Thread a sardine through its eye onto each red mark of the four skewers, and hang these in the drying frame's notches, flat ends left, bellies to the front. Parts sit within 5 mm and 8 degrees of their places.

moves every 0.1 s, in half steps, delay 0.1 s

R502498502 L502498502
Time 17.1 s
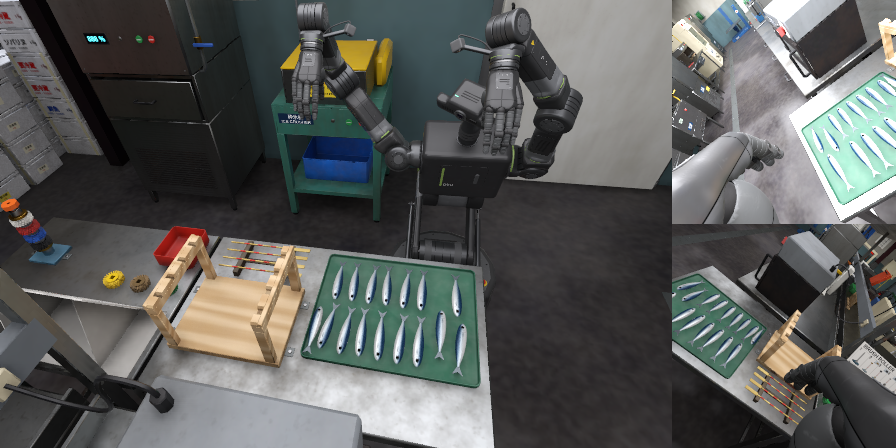C543 R480626500500600500480500402096t515488623i521606624m504606625r487607622l472604602e498638569 L580624444500600500520500598096t515512623i521394624m504394625r487393622l472396602e638631482

L502500502
hold
R504498502e495496507 Le508496495
R504498502e493494513 L504498502
Re490492517 L504498502e515488490
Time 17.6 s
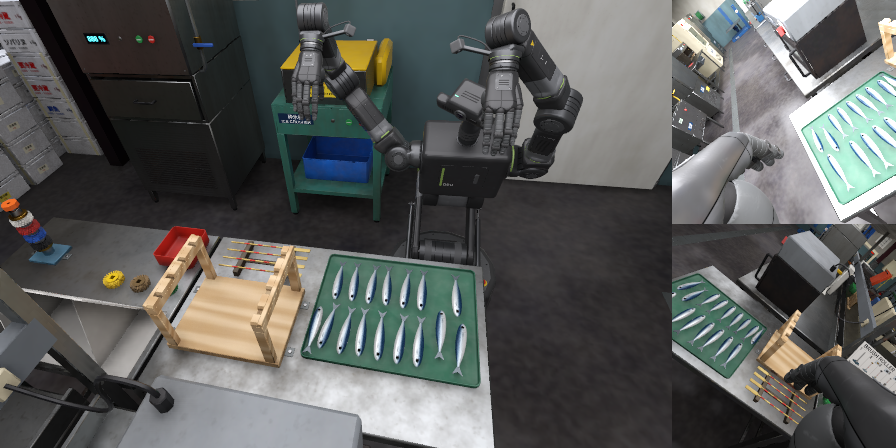C543 R480626500500600501480501402096t515488623i521606624m504606625r487607622l472604602e498637570 L580624444500600500520500598096t515512623i521394624m504394625r487393622l472396602e639630481

R502500502e490492515 Le515488488
Re488488517 Le515486490
Re488486519 Le517484490
Re486484524 L502500500e519480490
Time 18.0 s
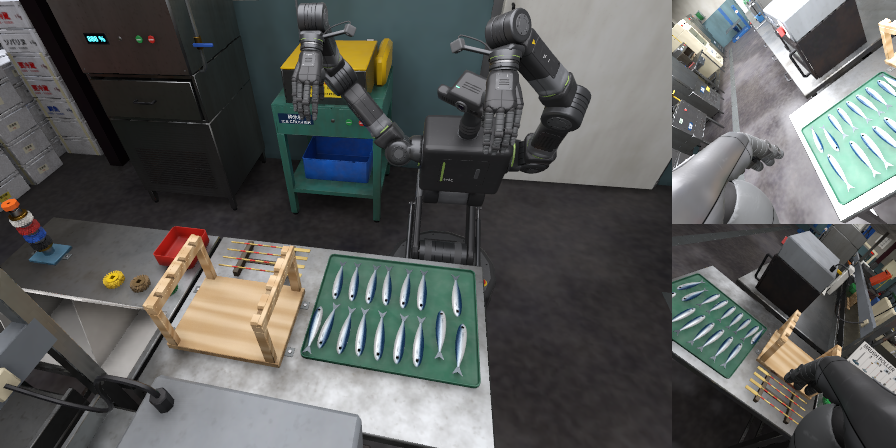C543 R480626500500600501480501402096t515488623i521606624m504606625r487607622l472604602e496634573 L580624444500600500520500598096t515512623i521394624m504394625r487393622l472396602e643627479

Re485482526 Le521478490
Re485482526 Le521478490
R502500500e482480524 Le521476490
Re483478526 Le521476492
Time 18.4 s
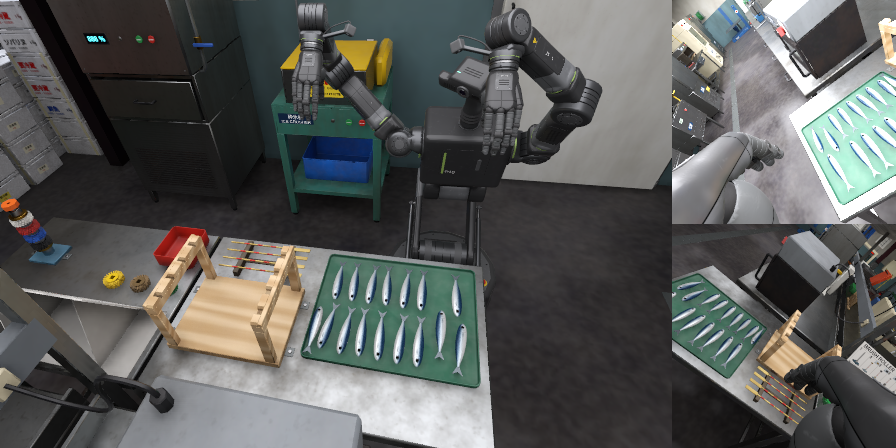C543 R480626500500600500480501402096t515488623i521606624m504606625r487607622l472604602e493630579 L580624444500600500520500598096t515512623i521394624m504394625r487393622l472396602e647623477

Re483478526 Le521474492
Re483476526 Le519474494
R504498502e483476526 Le520472496
Re484474524 Le520470496
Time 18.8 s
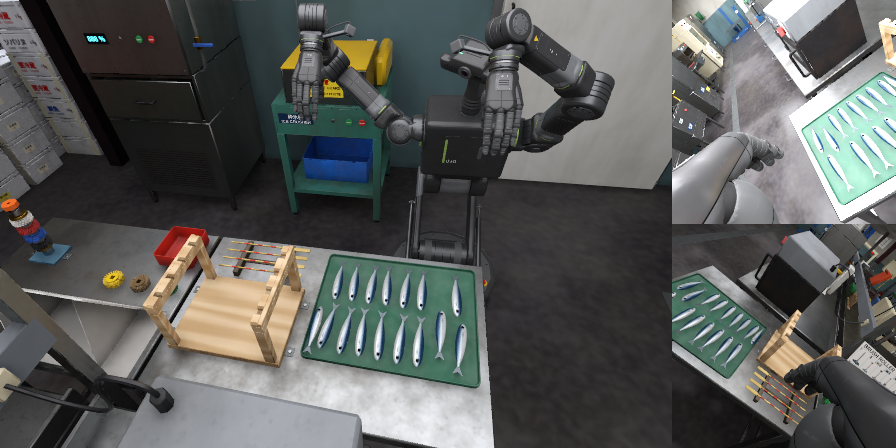C543 R480626500500600501480501402096t515488623i521606624m504606625r487607622l472604602e490625584 L580624444500600500520500598096t515512623i521394624m504394625r487393622l472396602e651617476

Re484476522 Le518472496
Re484476520 Le516472496
Re484476520 Le516472496
Re484476520 Le514470498
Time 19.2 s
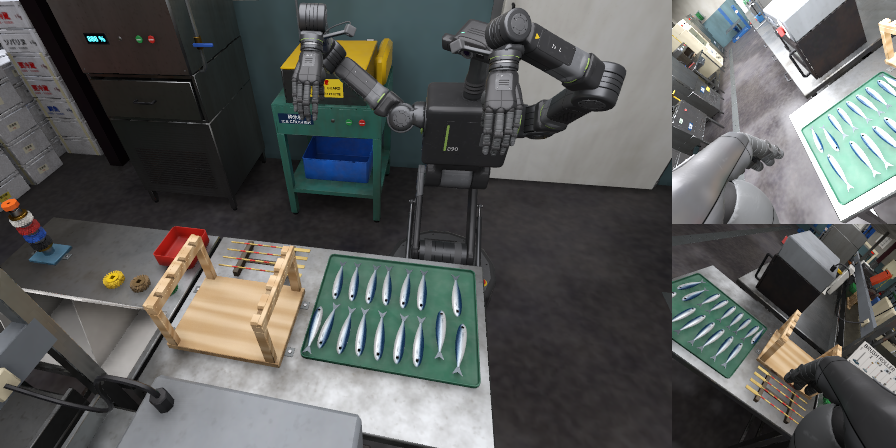C543 R480626500500600501480501402096t515488623i521606624m504606625r487607622l472604602e487620588 L580624444500600500520500598096t515512623i521394624m504394625r487393622l472396602e655612475

Re486476518 Le514470498
Re486478516 Le514472498
Re486478516 Le512472499
Re485478514 Le512472499
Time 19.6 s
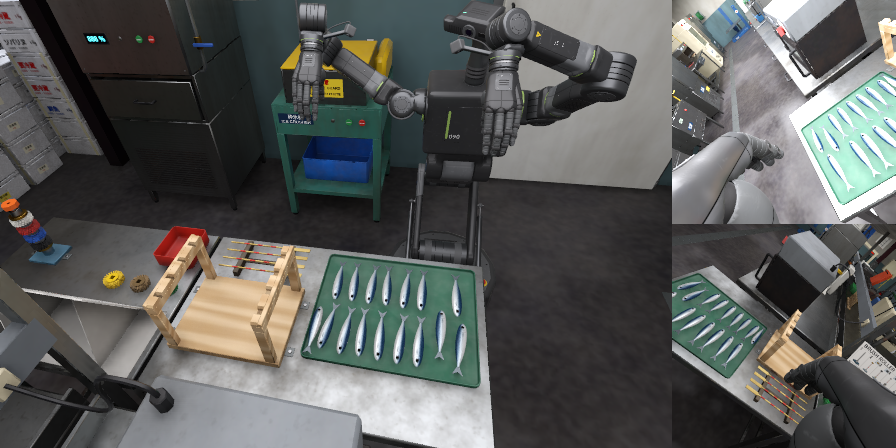C543 R480626500500600501480501402096t515488623i521606624m504606625r487607622l472604602e484615591 L580624445500600500520500598096t515512623i521394624m504394625r487393622l472396602e658606475

Re487478513 Le510472499
Re487480511 Le510472499
Re487480511 Le508472497
R504496500e487480511 L504498502e508472497
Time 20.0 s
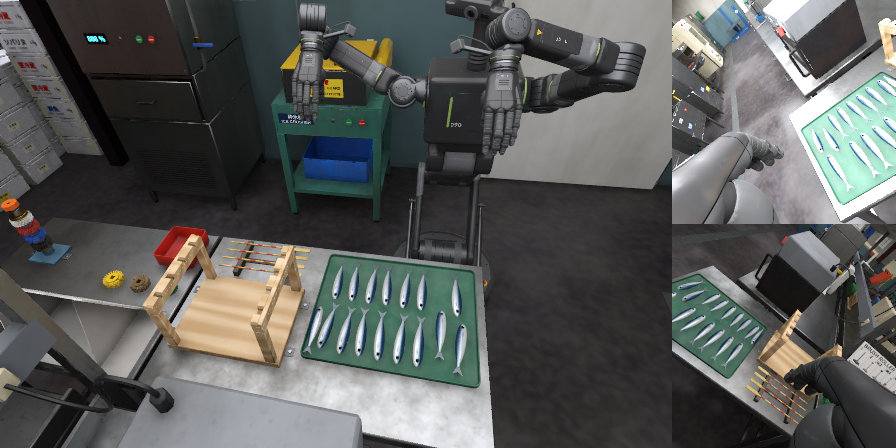C543 R480626500500600500480501402096t515488623i521606624m504606625r487607622l472604602e482611594 L580624445500600500520500598096t515512623i521394624m504394625r487393622l472396602e660600474

Re489480511 Le508472497
Re489482509 Le508472497
Re491480509 Le506472497
Re493480509 L502498500e504472498
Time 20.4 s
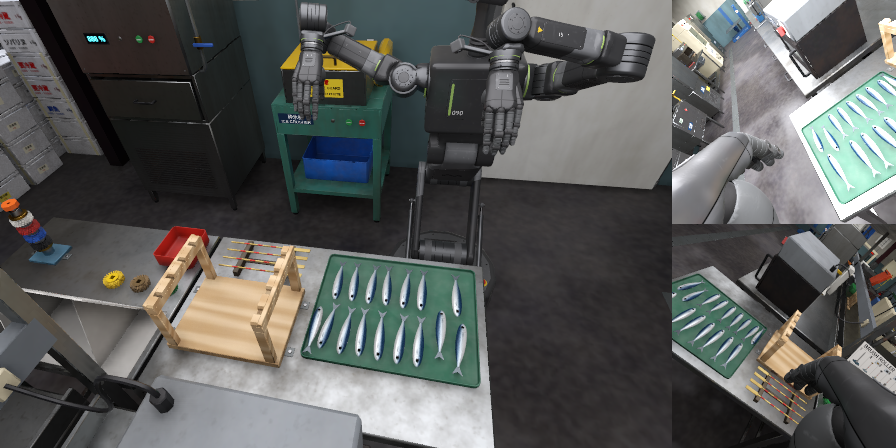C543 R480626500500600500480500402096t515488623i521606624m504606625r487607622l472604602e480607596 L580624445500600500520500598096t515512623i521394624m504394625r487393622l472396602e662595473

Re493478509 Le504474496
Re495474511 Le504472496
Re497474510 Le504474496
Re499476508 L502498500e502478496
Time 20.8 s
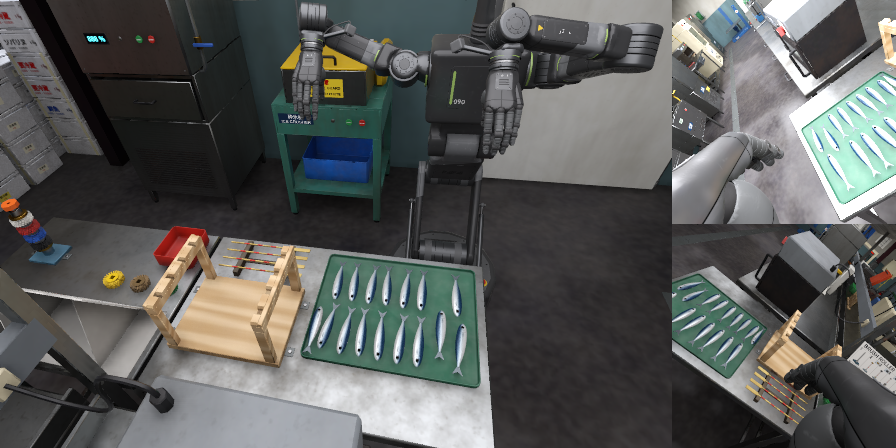C543 R480626500500600500480500402096t515488623i521606624m504606625r487607622l472604602e479602598 L580624445500600500520500598096t515512623i521394624m504394625r487393622l472396602e663589473

R504496500e499480508 Le502484496
Re501482506 L502496500e500484498
Re501484506 Le500488498
Re501486506 Le500490498
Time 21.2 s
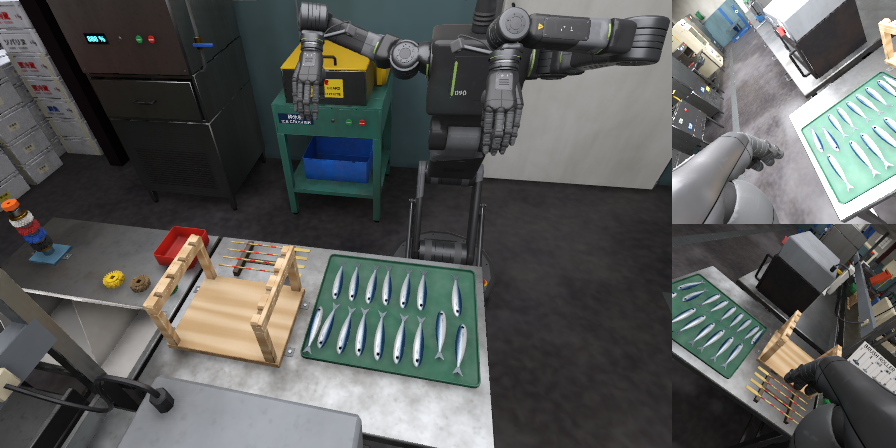C543 R480626500500600500480500402096t515488623i521606624m504606625r487607622l472604602e479598599 L580624445500600500520500598096t515512623i521394624m504394625r487393622l472396602e664586472

hold
R502496500e500492504 Le500492498
Re500494502
hold
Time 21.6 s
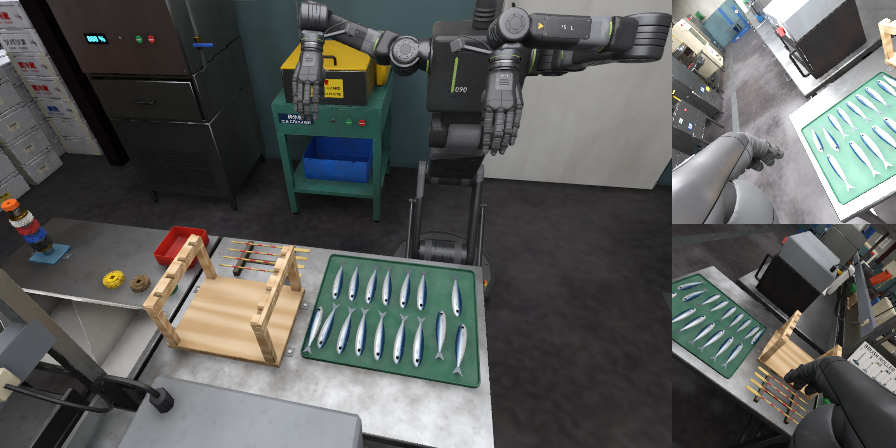C543 R480626500500600500480500402096t515488623i521606624m504606625r487607622l472604602e479596599 L580624445500600500520500598096t515512623i521394624m504394625r487393622l472396602e664585472

hold
hold
hold
hold
Ri498500500m500487500r500495501
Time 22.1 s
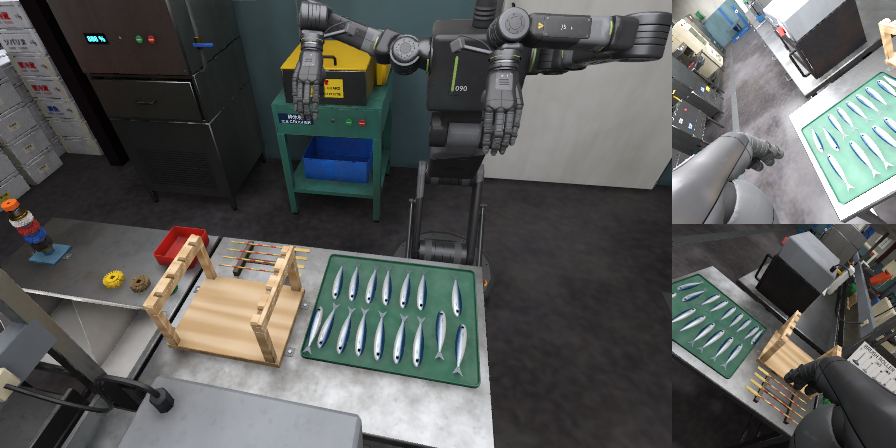C543 R480626500500600500480500402096t515488623i521606624m504606625r487607622l472604602e479596599 L580624445500600500520500598096t515512623i521394624m504394625r487393622l472396602e664585472

Ri496500500m500461491r500472499l501485506
Ri495500500m501443468r501440477l505454502
Rm502453453r502441452l507437478
Ri498500500m502476459r505465447l506452454
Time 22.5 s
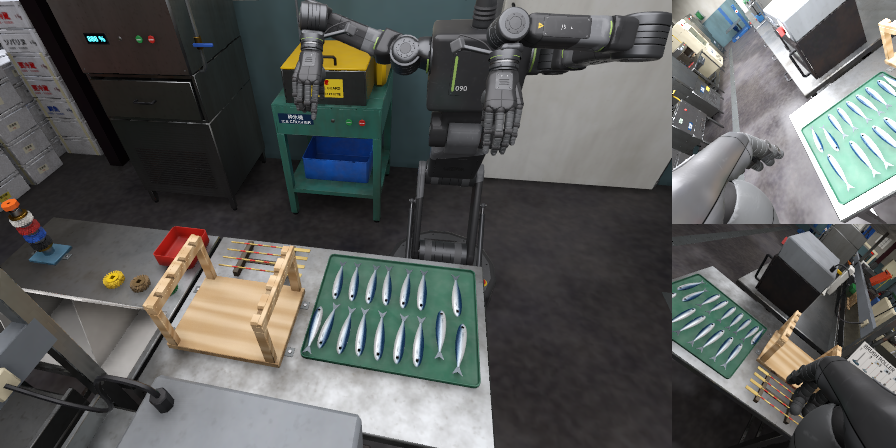C543 R480626500500600500480500402074t515488623i516605624m505550596r488549601l474559604e479596599 L580624445500600500520500598096t515512623i521394624m504394625r487393622l472396602e664585472

Rr502491467
hold
Rr500500497l500501493
Rl500501497 B501499499
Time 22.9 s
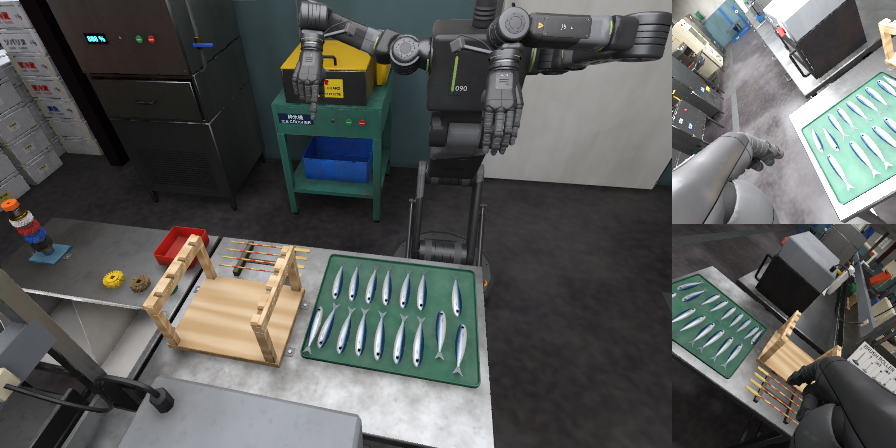C543 R480626500500600500480500402072t515488623i516605624m506543575r490540567l479538562e479596599 L580624445500600500520500598096t515512623i521394624m504394625r487393622l472396602e664585472

Rl500501497 B503495497
B506488493
B511479489
B515472485
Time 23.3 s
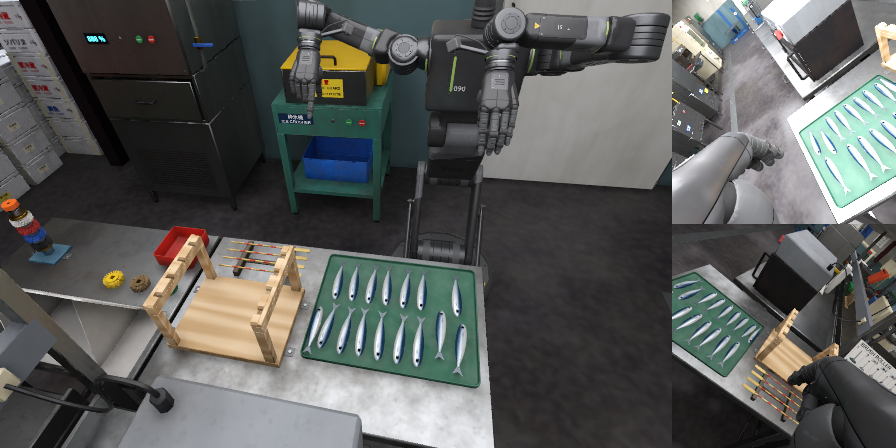C543 R475625501500600500478500402072t515488623i516605624m506543575r490540567l478539560e475596600 L574623444500600500521500598096t515512623i521394624m504394625r487393622l472396602e657585469

B518465481
B521460478
B524455476
B526450473
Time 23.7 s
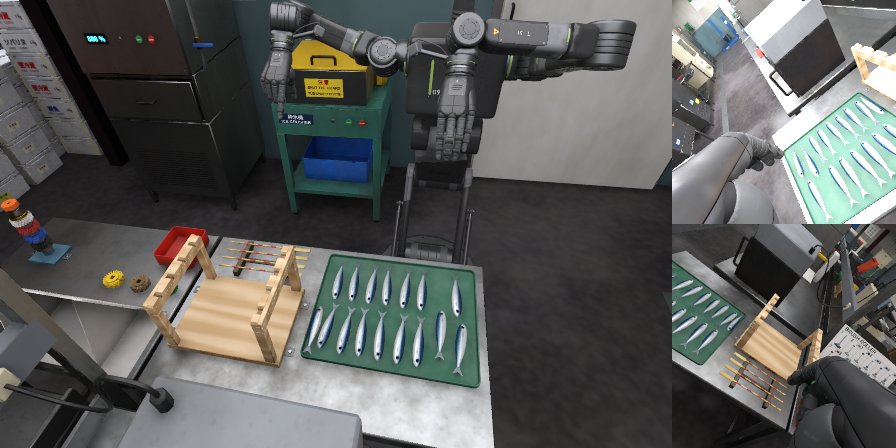C543 R452625504500600500472500404072t515488623i516605624m506543575r490540567l478539560e459596603 L547624441500600500528500596096t515512623i521394624m504394625r487393622l472396602e632585461

B527447471
B528445469
B529442468
B529441468
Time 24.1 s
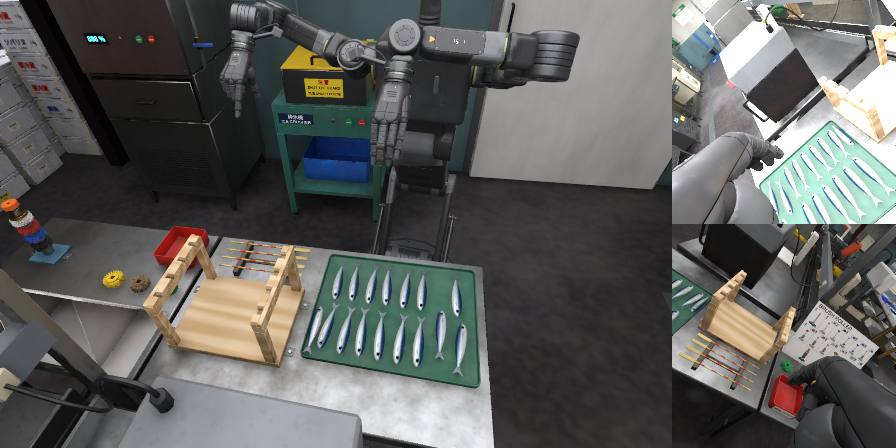C543 R422625512500600500463500407072t515488623i516605624m506543575r490540567l478539560e438596610 L510624440500600500536500593096t515512623i521394624m504394625r487393622l472396602e597585452

B529442469
B529444469
B527447471
B526450473
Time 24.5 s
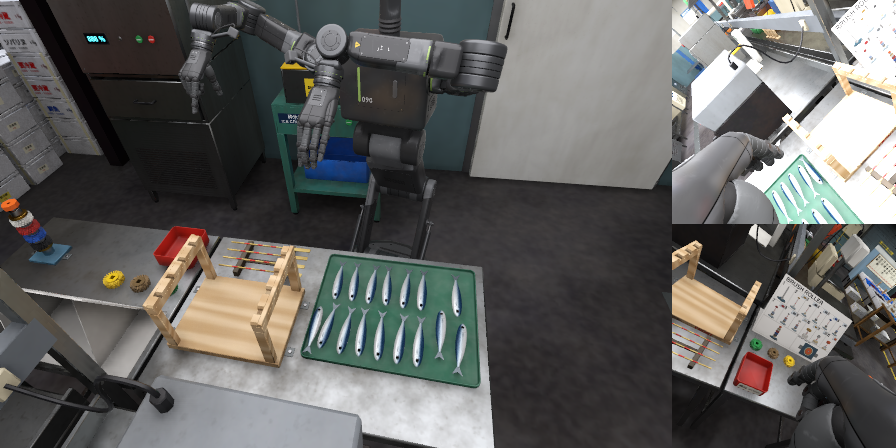C543 R391626522501600500455500411072t515488623i516605624m506543575r490540567l478539560e417596619 L472624443500600500545499589096t515512623i521394624m504394625r487393622l472396602e561585446

B523455476
B521460478
B518466481
B514473485
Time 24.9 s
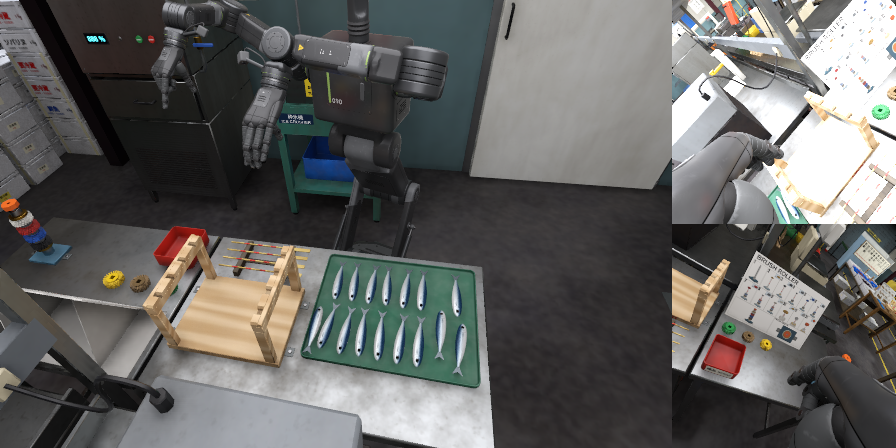C543 R370626532501600500449501414072t515488623i516605624m506543575r490540567l478539560e402596626 L445624447501600500551499586096t515512623i521394624m504394625r487393622l472396602e535585444

B511480489
B507487493
hold
hold
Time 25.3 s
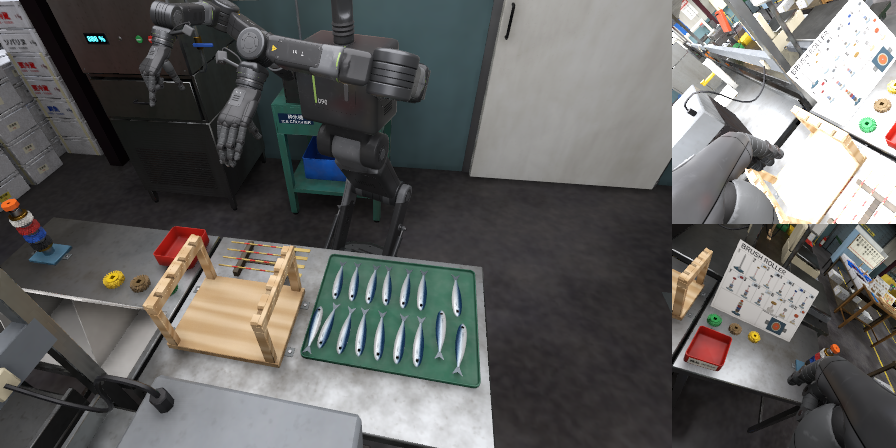C543 R362626535501600500447501415072t515488623i516605624m506543575r490540567l478539560e397596629 L436624448501600500553499585096t515512623i521394624m504394625r487393622l472396602e526585444

hold
hold
hold
hold
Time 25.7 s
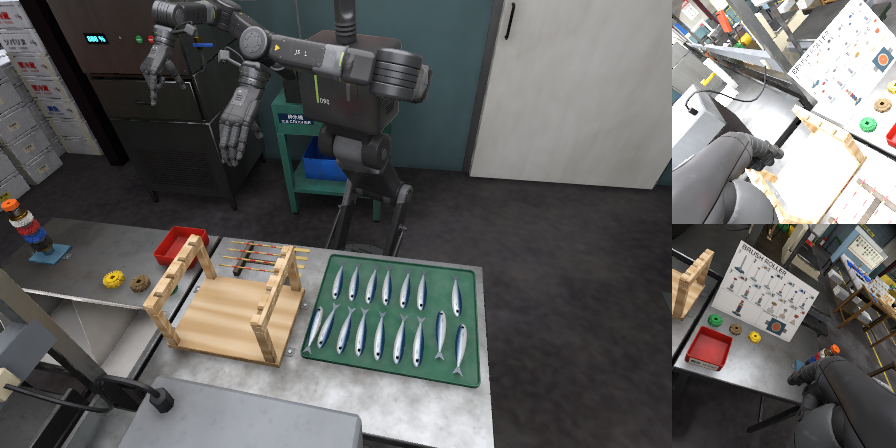C543 R364625535500600500447500415072t515488623i516605624m506543575r490540567l478539560e397596629 L437624448500600500553500585096t515512623i521394624m504394625r487393622l472396602e525585444

hold
hold
hold
R508500495500502496500t500502501i500498501 L503508494496502500500t500498501i500502501m500502500r500502500l500501501
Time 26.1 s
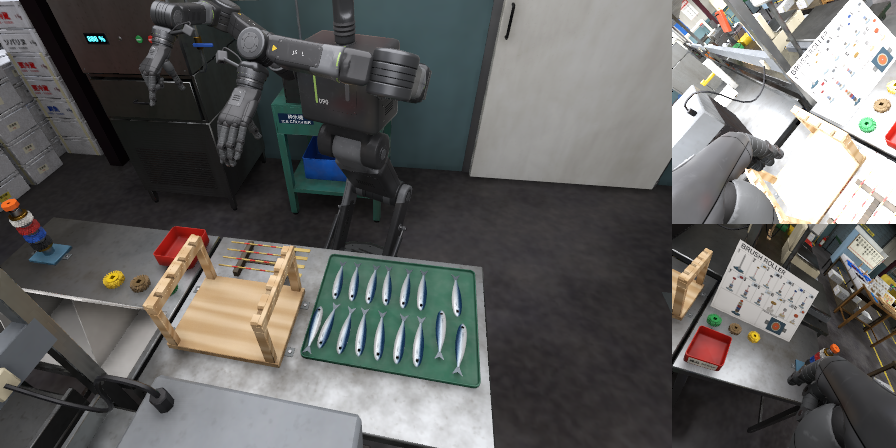C543 R363626535500600500447500415072t515488623i516605624m506543575r490540567l478539560e397596629 L437624448500600500553500585096t515512623i521394624m504394625r487393622l472396602e525585444

R509504491499506488500t500507501i499493501 L500522486490504503500t500493501i500507501m500508500r500508500l500505503
R514514484497512476500t500512501i499489501 L497546472482508504500t500489501i500511501m500512500r500512500l500508504
R520520476494516466500t500514501i500488501 L493566458473514507500t500488500i500513500m500512500r500512500l500508504
R525528467493522454500i500487500 L493586451465518508500t500488500i500511500m500512500r500512500l501508504
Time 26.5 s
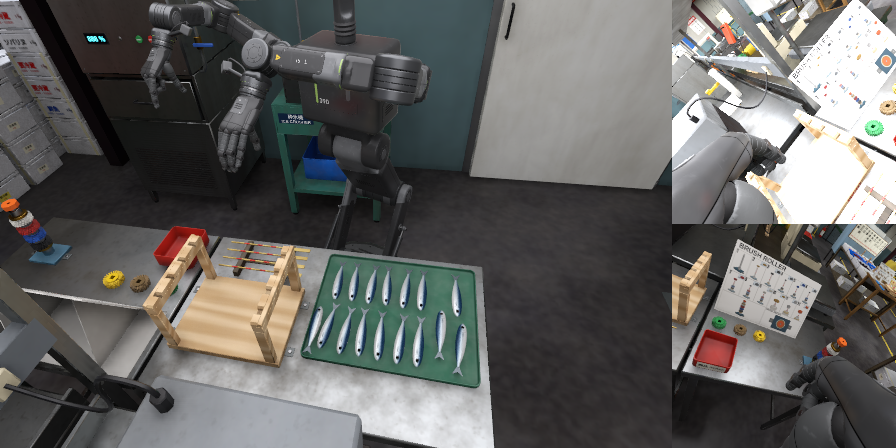C543 R366628533515599497442507419056t515498625i515594625m506543575r490540567l478539560e394597627 L436632443498599489557511581081t515501624i521406625m504405625r488405622l472403606e527589442

R528530461494524448500i500487500 L495596454457522511500t500488500i500512500m500512500r500512500l501507503e516546478
R530532457496526446500t500503498i500488500 L499598470455526515500t500486500i500512500m500512500r500512500l501510502e514550480
R529530455498526446500t500507499i500488500 L501592490454528517500t500487500i500512500m500512500r500512500l500512501e512556481
R527530453498526444500t500511500i500488500 L505582512454530519500t500489500i500512500m500512500r500512500l500511500e510562481
